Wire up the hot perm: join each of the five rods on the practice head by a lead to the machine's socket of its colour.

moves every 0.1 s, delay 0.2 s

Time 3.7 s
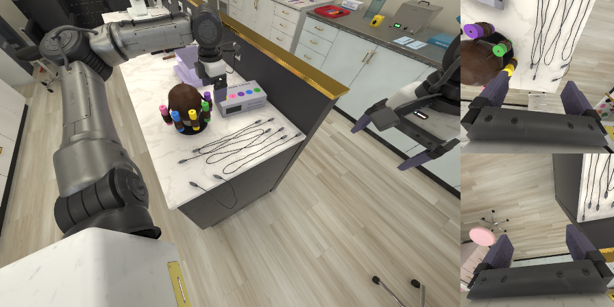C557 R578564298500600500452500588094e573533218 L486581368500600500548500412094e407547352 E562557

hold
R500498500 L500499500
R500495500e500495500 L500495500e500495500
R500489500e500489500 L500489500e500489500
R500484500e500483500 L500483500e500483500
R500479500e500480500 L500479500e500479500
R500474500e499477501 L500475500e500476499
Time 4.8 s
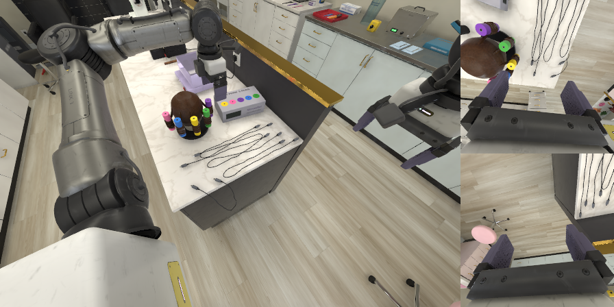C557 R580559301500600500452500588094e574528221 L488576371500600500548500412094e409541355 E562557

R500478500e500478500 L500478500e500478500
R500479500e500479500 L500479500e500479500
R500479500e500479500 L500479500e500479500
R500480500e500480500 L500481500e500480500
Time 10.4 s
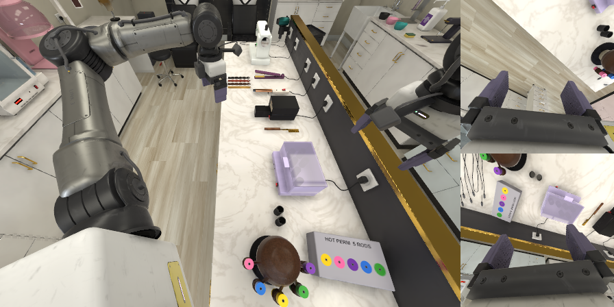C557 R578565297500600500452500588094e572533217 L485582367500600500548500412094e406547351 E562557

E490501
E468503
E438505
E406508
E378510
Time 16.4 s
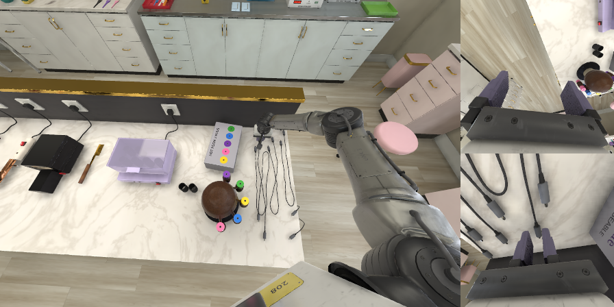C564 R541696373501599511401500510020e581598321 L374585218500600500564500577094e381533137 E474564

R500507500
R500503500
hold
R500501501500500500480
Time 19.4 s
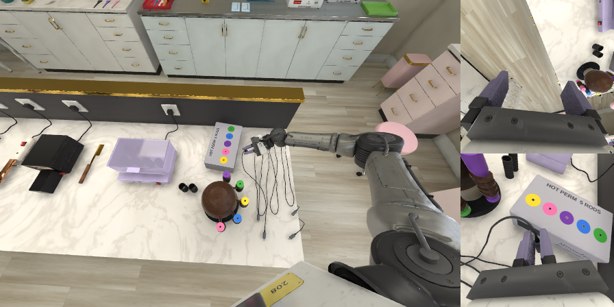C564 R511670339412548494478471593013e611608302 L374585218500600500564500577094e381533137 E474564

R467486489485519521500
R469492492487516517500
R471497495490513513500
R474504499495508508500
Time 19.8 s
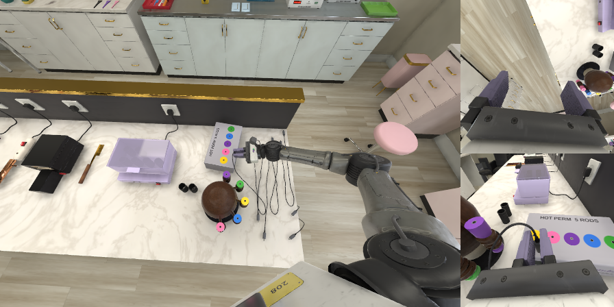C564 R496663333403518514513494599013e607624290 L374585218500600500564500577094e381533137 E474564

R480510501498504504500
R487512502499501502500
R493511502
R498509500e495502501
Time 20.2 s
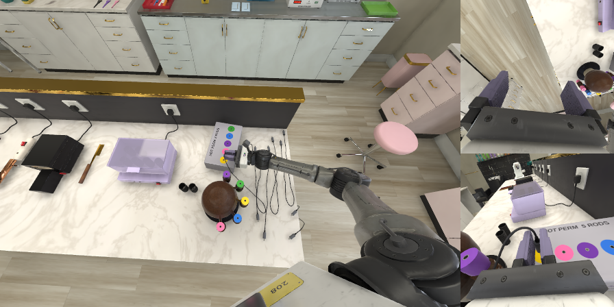C564 R488666333403511521521500598013e599634285 L374585218500600500564500577094e381533137 E474564

R500505500
R500502500
R500501500
hold
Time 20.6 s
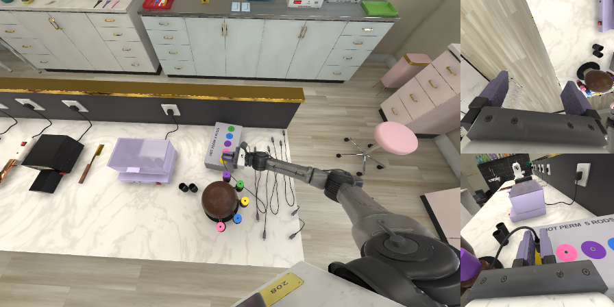C564 R487669334403510521521501598013e598635285 L374585218500600500564500577094e381533137 E474564

hold
hold
hold
R500503500
R500505500
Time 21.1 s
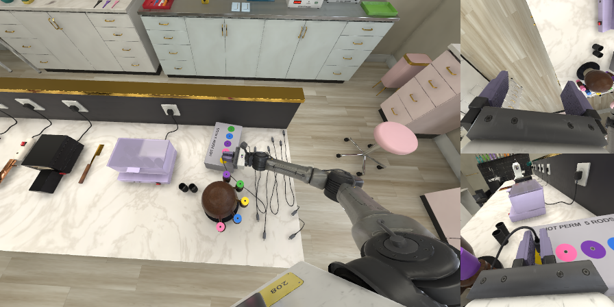C564 R487669334403511521521501598013e598635285 L374585218500600500564500577094e381533137 E474564

R500506500
R500506500
R501505499
R501505499
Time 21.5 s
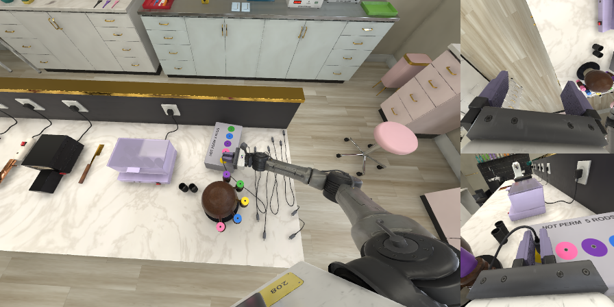C564 R487672334403510520521500598013e596636285 L374585218500600500564500577094e381533137 E474564

hold
hold
R502507499
R502509499
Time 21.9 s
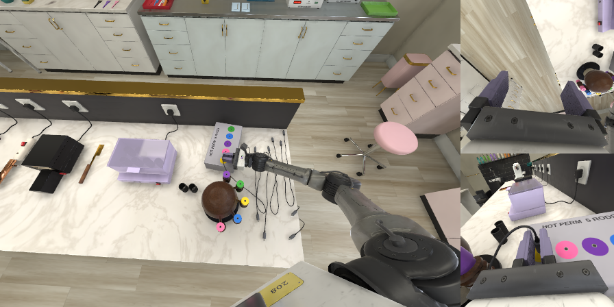C564 R487672334403509520520500598013e596636284 L374585218500600500564500577094e381533137 E474564

R502511499
R503509499
R503508499
hold
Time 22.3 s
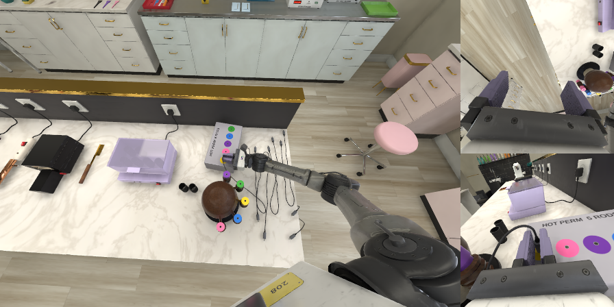C564 R487674333402509520520501598013e595637283 L374585218500600500564500577094e381533137 E474564

hold
R501503500
R500500501500501498510
R500500501500501498507
R500499501500500499500
hold
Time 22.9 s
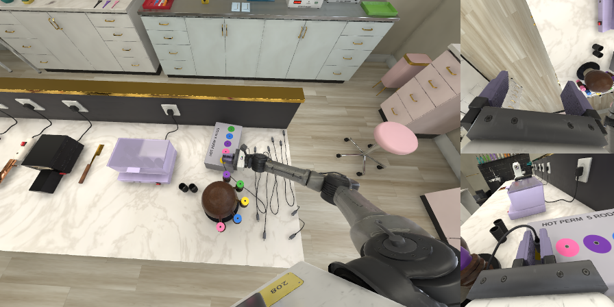C564 R487674333403510521521500598013e595637283 L374585218500600500564500577094e381533137 E474564

R500500500
hold
hold
hold
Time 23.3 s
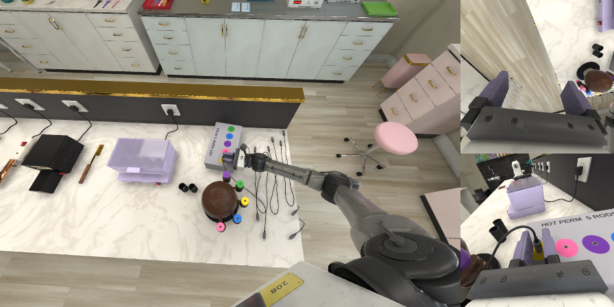C564 R487673334403511521521500598020e595637284 L374585218500600500564500577094e381533137 E474564

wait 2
R503500499
R508499498
R515497497
R521494497501499499500
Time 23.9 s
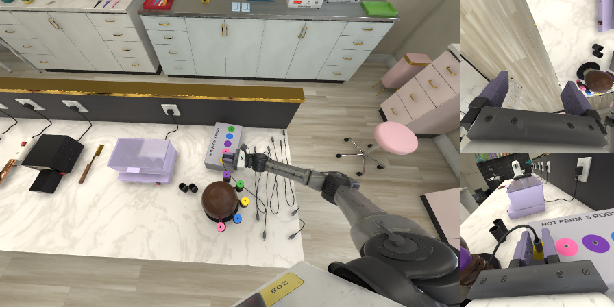C564 R488673333403511521521500598020e597636283 L374585218500600500564500577094e381533137 E474564

R525493499504495495500
R526494501507491492500
R523497505510487488500
R520502507512483484500
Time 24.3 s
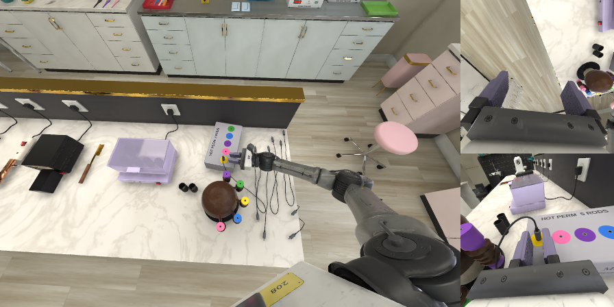C564 R498671333402516515514494599020e606629286 L374585218500600500564500577094e381533137 E474564

R518505511515481482500
R518507512516480481500
R518508511516479480500
R518508513515479479500e491465529
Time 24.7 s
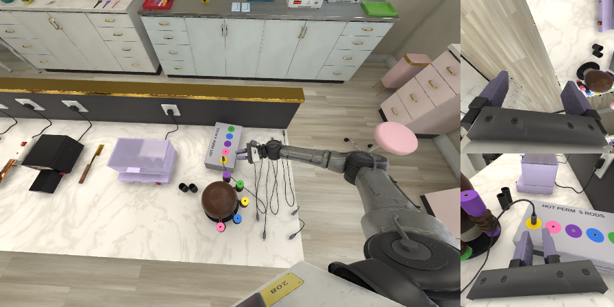C564 R506673336408539496484474595020e608614299 L374585218500600500564500577094e381533137 E474564

R519507514516480479500e489467527
R519507514516480480500
R519508513516479480500
R518508514516479480500
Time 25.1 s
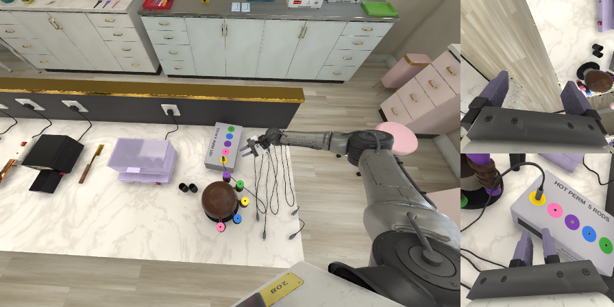C564 R515676342430569482445464575020e604601310 L374585218500600500564500577094e381533137 E474564

R518507515516479480500
R519506515516480480500
R520506515516480480500
R520506515516480480500
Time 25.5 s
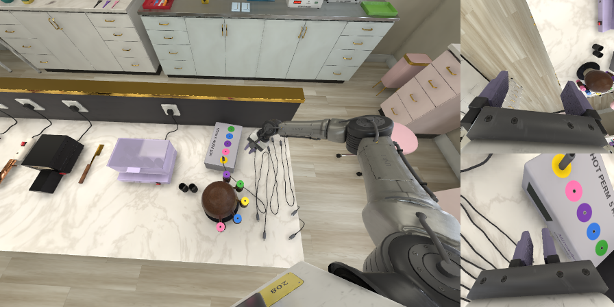C564 R522679348455588483419468549020e599593316 L374585218500600500564500577094e381533137 E474564

R519506516515480480500
R518505516515480481500
R516506514513483483500e487490507
R512507510510487487500e486493507
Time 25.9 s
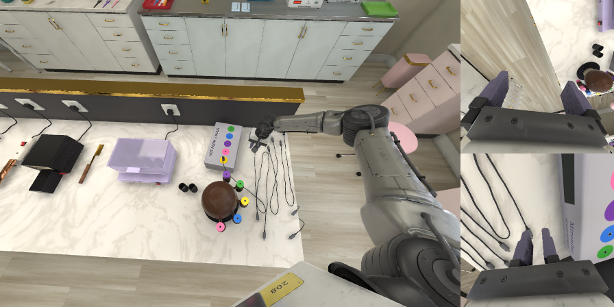C564 R531681355489599498402489514020e593589320 L374585218500600500564500577094e381533137 E474564

R507507507507492492500e492498503
R504506504504495495500
R502506501
hold
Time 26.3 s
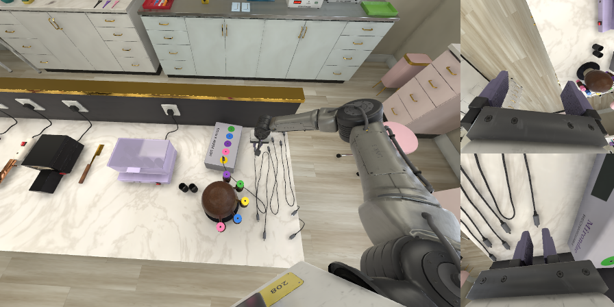C564 R534684358500600506400500502020e589587322 L374585218500600500564500577094e381533137 E474564

R500502500
hold
hold
hold
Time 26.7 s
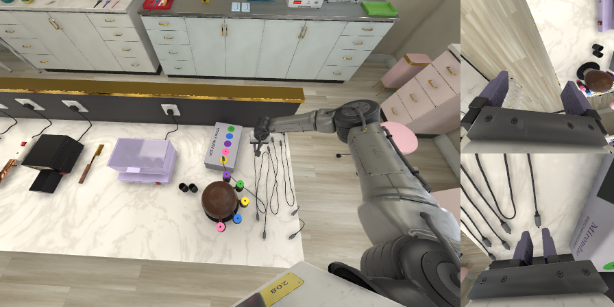C564 R534685358500600506400500502020e589588322 L374585218500600500564500577094e381533137 E474564

R500507499500501500500
R499516497500503500500
R499526494500504500500
R498531493500505500500
R499529496
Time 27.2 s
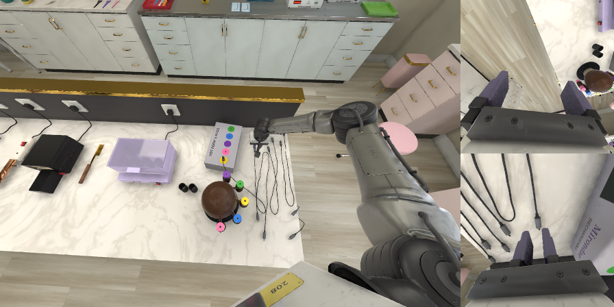C564 R534689357500600505400500505020e587592321 L374585218500600500564500577094e381533137 E474564

R499523498
R500514500
R500507500
R500502501
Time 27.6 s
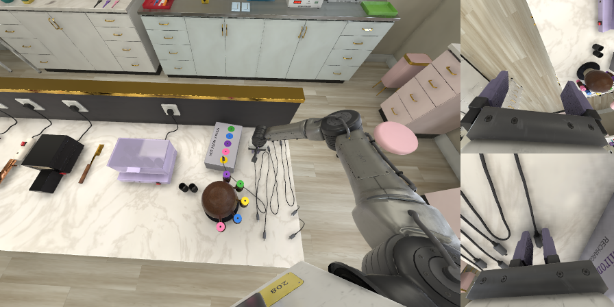C564 R534700355501600505400500509020e582598320 L374585218500600500564500577094e381533137 E474564

hold
hold
R500500499500501500480
hold
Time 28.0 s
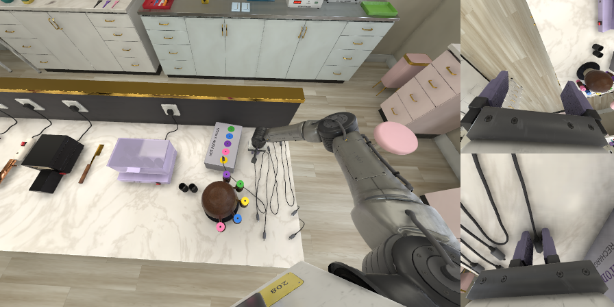C564 R533702355500600506400500509020e582599320 L374585218500600500564500577094e381533137 E474564

R501500500
hold
hold
hold
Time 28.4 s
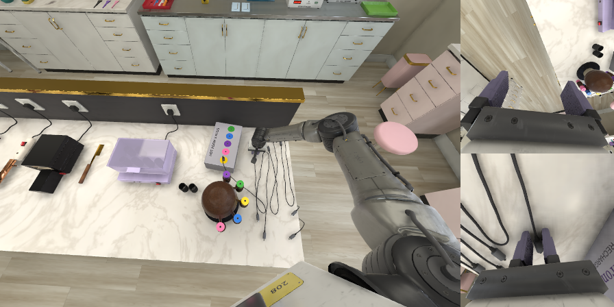C564 R534701355500600506400500510014e582599320 L374585218500600500564500577094e381533137 E474564

hold
hold
R500496500
R499491499499500501500
R499484495497501502500
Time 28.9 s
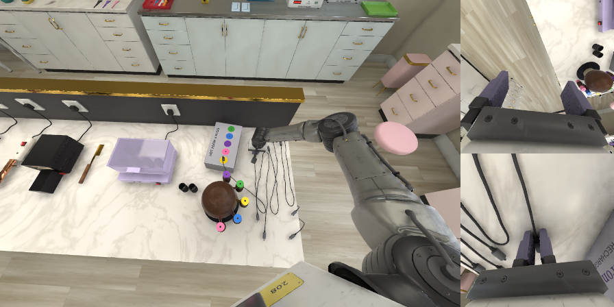C564 R534700355500600505400500510012e583598320 L374585218500600500564500577094e381533137 E474564

R497478487494504504500
R495472476489508508500
R493469466484511513500
R492468458480513516500
